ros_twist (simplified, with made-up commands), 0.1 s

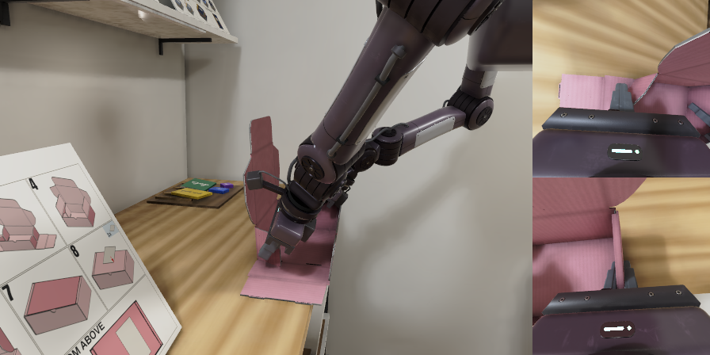R 457 -96 826, 56 10 -82, 17 -98 0, 9. L 446 188 845, 54 -26 -80, 15 -91 39, 0. Base. Camera 167 857 1137, 38 -90 -20, -92 -39 2

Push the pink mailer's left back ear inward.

right_twist: {linear: {x: 0.003, y: 0.001, z: -0.002}, angular: {x: 0.00, y: 0.00, z: 0.00}}
right_gripper: {position: 0.000}
left_twist: {linear: {x: -0.071, y: -0.129, z: -0.002}, angular: {x: 0.40, y: -0.04, z: 0.04}}
left_gripper: {position: 0.000}
cmd_vel: {linear: {x: 0.000, y: 0.000}, angular: {z: 0.00}}
